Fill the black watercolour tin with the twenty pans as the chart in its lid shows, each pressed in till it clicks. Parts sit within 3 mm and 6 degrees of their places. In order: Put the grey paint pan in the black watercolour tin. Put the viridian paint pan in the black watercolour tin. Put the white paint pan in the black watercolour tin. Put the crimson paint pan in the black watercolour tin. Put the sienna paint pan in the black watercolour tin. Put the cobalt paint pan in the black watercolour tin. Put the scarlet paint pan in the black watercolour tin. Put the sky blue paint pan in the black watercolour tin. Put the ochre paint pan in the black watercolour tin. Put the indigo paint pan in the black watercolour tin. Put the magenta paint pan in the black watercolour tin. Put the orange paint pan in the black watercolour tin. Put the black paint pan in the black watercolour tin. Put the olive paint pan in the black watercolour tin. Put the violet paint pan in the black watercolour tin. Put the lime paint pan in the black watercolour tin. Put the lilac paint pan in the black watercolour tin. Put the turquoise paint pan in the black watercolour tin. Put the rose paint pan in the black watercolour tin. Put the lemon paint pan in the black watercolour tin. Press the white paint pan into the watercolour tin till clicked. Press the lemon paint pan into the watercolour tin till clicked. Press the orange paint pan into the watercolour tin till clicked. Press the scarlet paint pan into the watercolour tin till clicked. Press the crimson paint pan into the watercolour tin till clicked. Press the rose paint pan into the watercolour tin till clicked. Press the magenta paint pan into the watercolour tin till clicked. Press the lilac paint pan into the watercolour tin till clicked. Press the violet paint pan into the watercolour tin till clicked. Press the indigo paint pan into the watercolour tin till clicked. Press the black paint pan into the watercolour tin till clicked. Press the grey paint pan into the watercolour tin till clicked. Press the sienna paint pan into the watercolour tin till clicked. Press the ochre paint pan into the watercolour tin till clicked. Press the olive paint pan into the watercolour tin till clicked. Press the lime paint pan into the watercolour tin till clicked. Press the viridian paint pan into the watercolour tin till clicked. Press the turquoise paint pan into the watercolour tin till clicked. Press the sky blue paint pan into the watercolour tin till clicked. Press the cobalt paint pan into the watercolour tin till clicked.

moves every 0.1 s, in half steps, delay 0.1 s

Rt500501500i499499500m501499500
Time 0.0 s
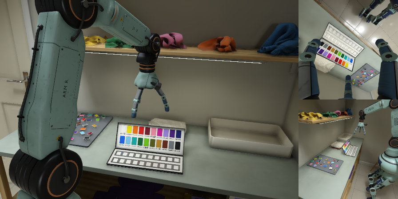C521 R497588451500600500400500507142t500418647i571541647m429541647e453498381

Rt500504500i493496501m507496501
Rt500523506i477487506m523487506
Rt500537507i475486505m525486505
Rt500537505i475486503m525486503
Rt500541497i483490500m517490500
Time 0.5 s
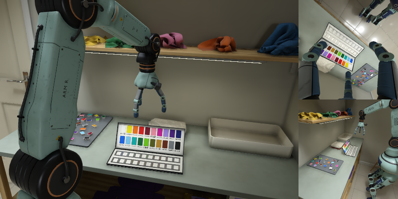C521 R497588451500600500400500507107t500439652i553531651m447531651e453498381

Rt500542488i487493498m513493498
Rt500541482i490494497m510494497
Rt500537475i492495497m508495497
Rt500531470i493496496m507496496
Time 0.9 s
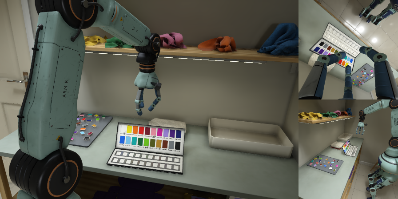C521 R497588451500600500400500507043t500491643i534520650m466520650e453498381

Rt500524473
Rt500516480
Rt500507486
hold
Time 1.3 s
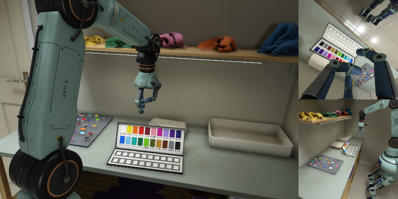C521 R497588451500600500400500507043t500526611i527516646m473516646e453498381

Rt500500494 B501501500
Rt500500496 B502504499
B504509497
B507514495
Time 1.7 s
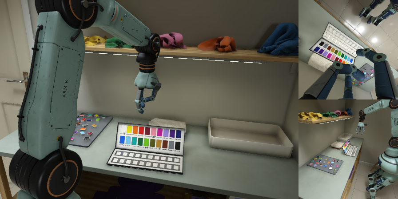C521 R497588451500600501400500507045t500528601i527516646m473516646e452498382

B510518494
B512522493
Rt500500501 B513526492
B515529491
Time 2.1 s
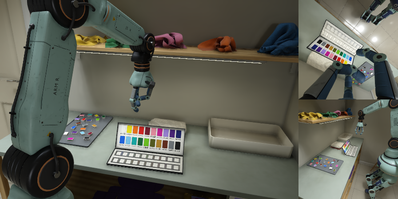C521 R491588455500600501400500509045t500528600i527516646m473516646e445498386

Rt500500501 B516531490
Rt500500501 B517533489
Rt500500501 B519535488
Rt500500501 B520536488
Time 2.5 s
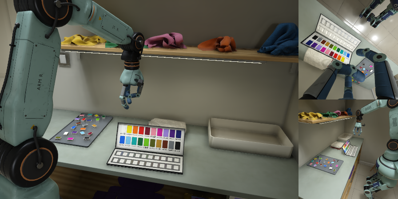C521 R481588461500600501401500512045t500528601i527516646m473516646e433498394

Rt500500501 B519536488
B519536488
B519537488
B518536489
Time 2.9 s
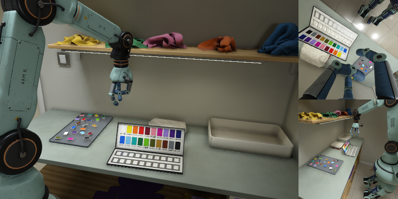C521 R470588470500600500401500516045t500528602i527516646m473516646e419498404

B518534489
B517531490
B515528491
B513525492
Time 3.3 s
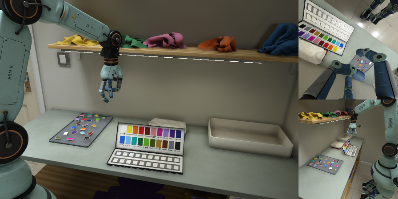C521 R458588478500600500402500519045t500528602i527516646m473516646e406498414

B512523493
B510519494
B507515495
B505510496
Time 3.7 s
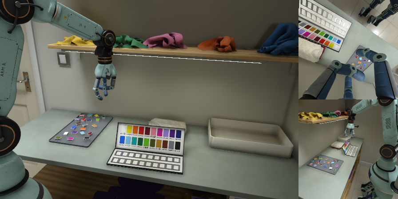C521 R451588484501600500402500522045t500528602i527516646m473516646e398498421

B503505498
hold
hold
hold
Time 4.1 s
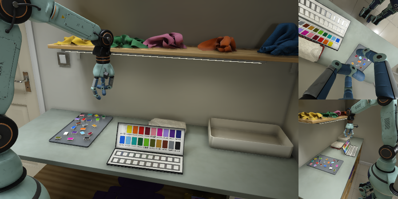C521 R450588485500600500403500522045t500528602i527516646m473516646e395498423

hold
hold
hold
hold
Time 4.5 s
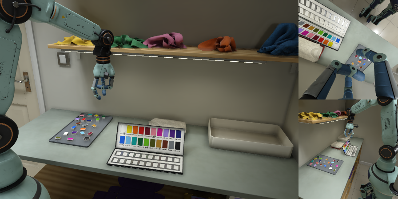C521 R450588485500600500402500522045t500528602i527516646m473516646e395498423

R492516509500504500500
R484536523500508500500
R475560539500510500500
R466578550500514500500
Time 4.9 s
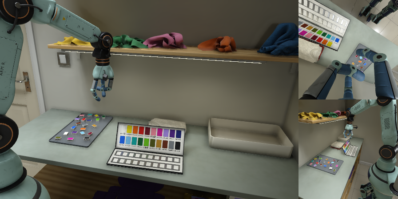C521 R448591487500600500403500525045t500528602i527516646m473516646e396499425

R463586555500518500500
R463586555500518500500
R463586555500516500500
R461584558502518501500
